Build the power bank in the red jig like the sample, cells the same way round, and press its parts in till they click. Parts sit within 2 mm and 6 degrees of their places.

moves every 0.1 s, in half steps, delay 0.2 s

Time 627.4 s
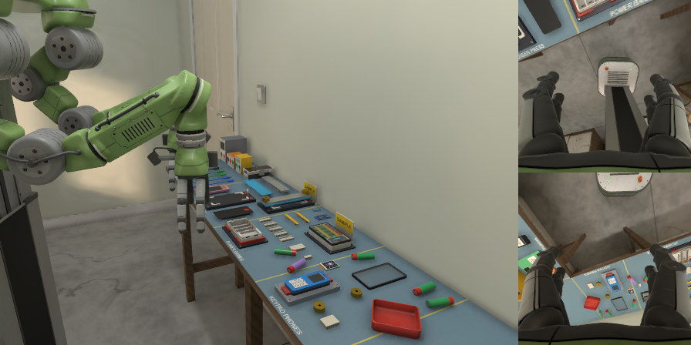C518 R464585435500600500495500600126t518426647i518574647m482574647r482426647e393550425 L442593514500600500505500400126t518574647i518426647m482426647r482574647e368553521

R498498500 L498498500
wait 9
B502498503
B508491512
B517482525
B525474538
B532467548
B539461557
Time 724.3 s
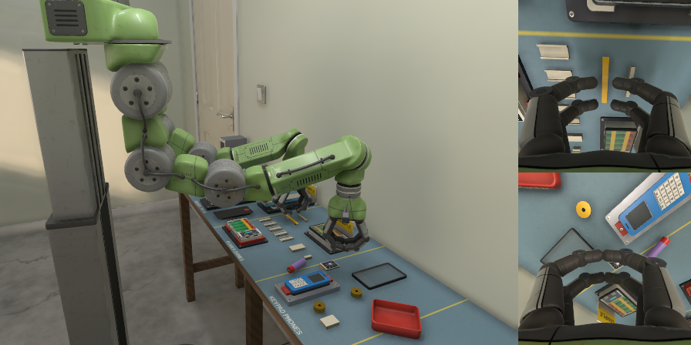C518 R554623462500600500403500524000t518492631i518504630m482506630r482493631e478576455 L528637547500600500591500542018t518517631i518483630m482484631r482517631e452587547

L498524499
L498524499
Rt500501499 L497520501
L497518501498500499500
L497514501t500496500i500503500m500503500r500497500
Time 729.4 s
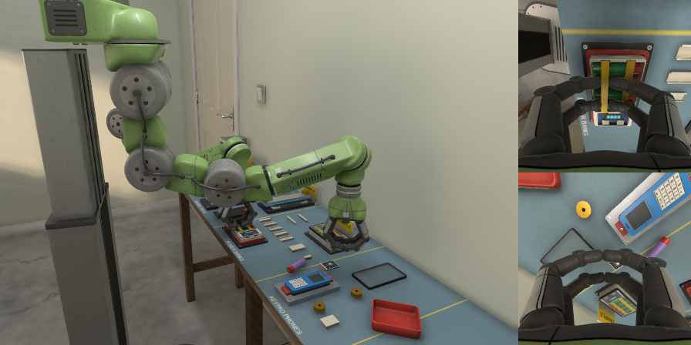C518 R554624462500600500403500524000t518491630i518504630m482506630r482493630e478576455 L481639525500600500592500540010t518513630i518487630m482488631r482513631e410596547

Lt500496500i500505500m500506499r500494499
L500502500t500496500i500505500r500495500
L500506500t500501500i500501499m500502499r500498499
L498512499t500499499i500504498m500504498r500496498
L498514499t500498498m500505497r500495497
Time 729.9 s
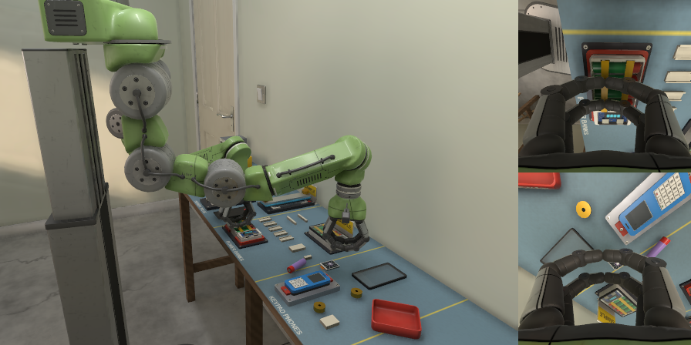C518 R554623462500600500403500524000t518492630i518504630m482506630r482493630e478576455 L482639525500600500592500540000t518506631i518493631m482494631r482507631e410595547

L497514501t500495497i500507496m500508496r500492496
Rt500501499 L496514500t500493496i500510494m500511494r500489494
L496514500i500510495
hold
hold
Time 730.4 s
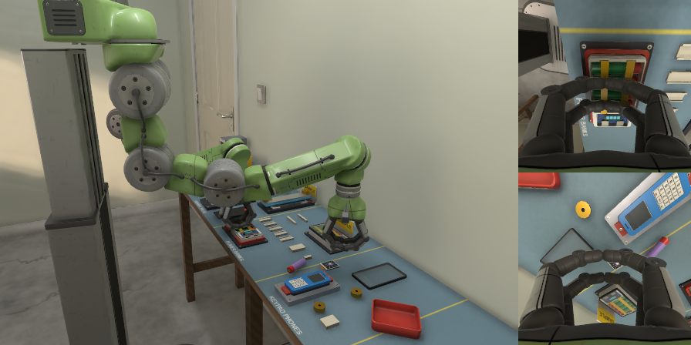C518 R554623462500600500403500524000t518491630i518504630m482506630r482493630e478576455 L482640525501600499592499540000t518506629i518495629m482495629r482506630e410596547

Rt500501500i500498499m500499499r500502499
Rt500494506i500506506m500504504r500496504
Rt500476516i500528518m500528518r500473518
Rt500452518i500550519m500549520r500453519
Rt500448510i500560509m500560510r500444510
Rt500462500i500541499m500541500r500461500
Rt500481496i500523495m500523495r500477496
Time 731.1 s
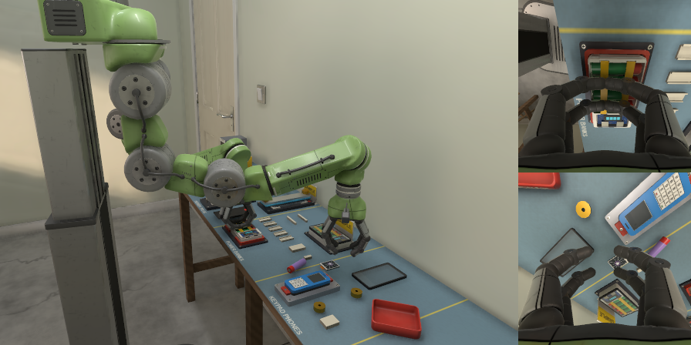C518 R554623462500600500403500524049t518465647i518531648m482531648r482468647e478576455 L482640525501600499592500540000t518505629i518495629m482495629r482506629e410596547

Rt500492497r500490497 Lt500495498i500509496r500490495
Rt500496499m500504499 Li500508496m500509495
Rt500499500m500501500 Lt500496497r500491495
R500498500500502500500t500506500i500497500m500497500r500502500 L495508502
R506502500500510500500t500514500i500491500m500490500r500508500 L498488506r500490495
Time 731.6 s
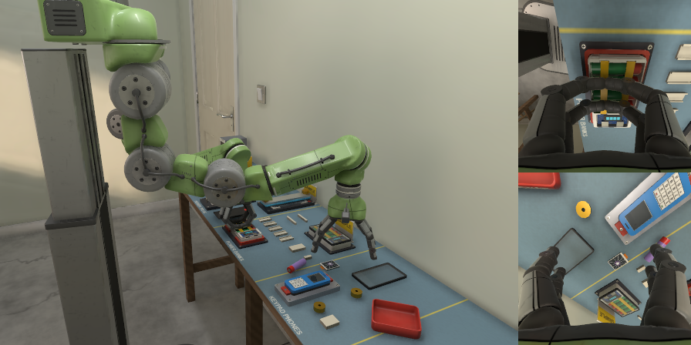C518 R554623462500600500403500524126t518426646i518574647m482575647r482426647e478576455 L482640525501600499592500540000t518506629i518495629m482495629r482506629e410596547

R515506500500518500500i500488500m500488500r500512500 L503466514t500495498i500509496
R523508501500526500500t500509500i500489500m500489500r500511500 L518452540m500510495
R529508503500530500500t500506500i500489500m500489500r500511500 L532452565
R531510504500534500500i500489500m500490500r500511500 L540462581t500494497i500509495r500489495
R532510502501536498500t500504500i500489500m500490500r500511500e519502501 L544468589r500489494e537466500
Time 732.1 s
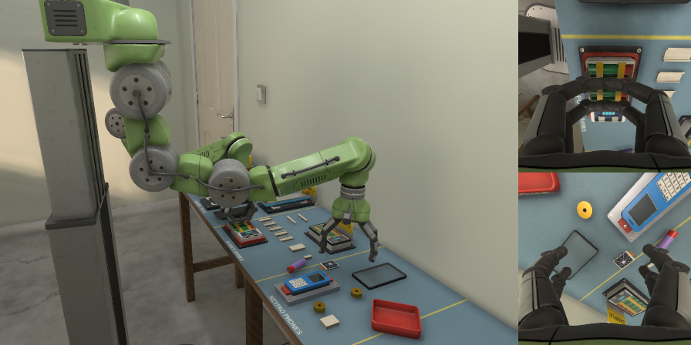C518 R557625462500600500407500536106t518440647i518562647m482562647r482438647e481576455 L484634528500600499592500540000t518506630i518495629m482495629r482506630e412594547

R532510502501534498500t500505500i500496500m500491500r500509500 L545472592
R532510500498534499500t500507500i500496500m500496500r500504500 L545474592
R532512502500534500500i500500499m500501500r500500499 L546476590t500498499i500503498m500504498r500495497
R532510502501536498500t500500501i500492500m500494500r500506500 L546474590t500500499i500501499m500502498r500498498
R532512502501536498500t500499500i500498500m500499500r500502500 L547472592t500500499
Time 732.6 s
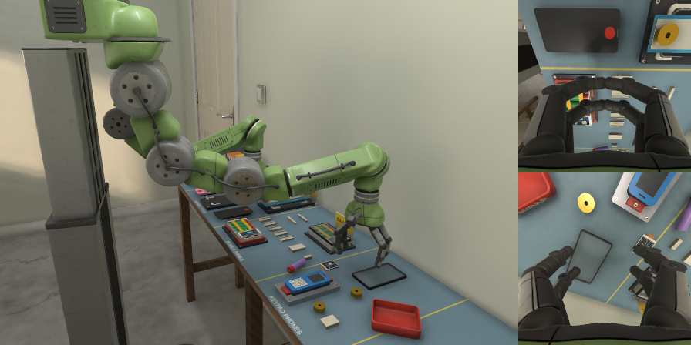C518 R566628462499600500423500563086t518448647i518550647m482548647r482452647e490574456 L495626551500600499592501540000t518506630i518495630m482495630r482506630e422586548

R532512502499534497500t500504499i500499500m500498499r500501500 L545472592m500502498
R530512501499532497500t500506500i500494500m500495500r500506500 L546472590
R528512501500530500500t500502500i500501500m500500499r500499500 L546472590
R522514500500524500500t500501500m500501500 L543474586r500498499
R513514501501518498500i500503500 L540476581
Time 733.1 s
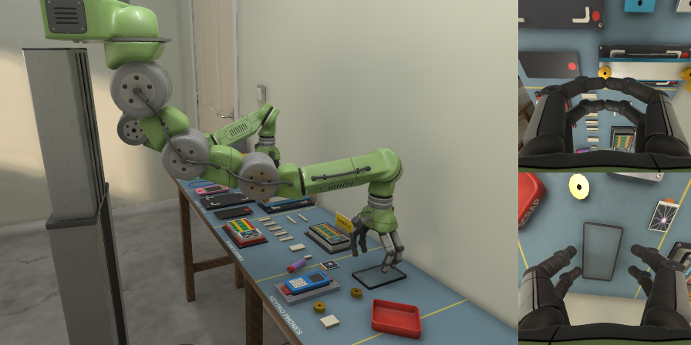C518 R575632463500600500446500584076t518453647i518545647m482545647r482455647e498571456 L508619576500600499592501540000t518507630i518494630m482494630r482507630e438579555

R504508500 L530480564
R500500500 L521484543
Rt500499500 L509492521m500502499
L501496507
L498498499
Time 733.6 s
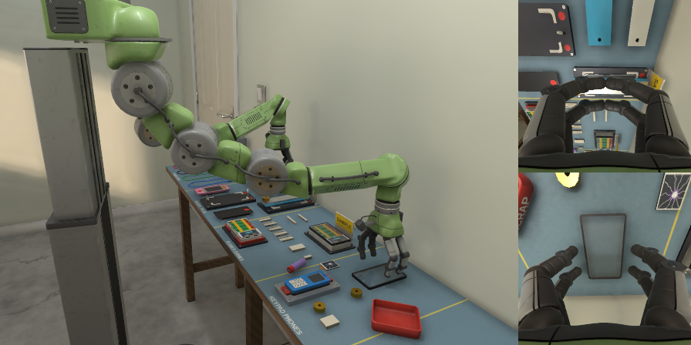C518 R579635463500600500458500591076t518454647i518546647m482546647r482454647e502569456 L518614595500600499592501540000t518507630i518494630m482494630r482507630e450572564

hold
hold
hold
hold
L497498497
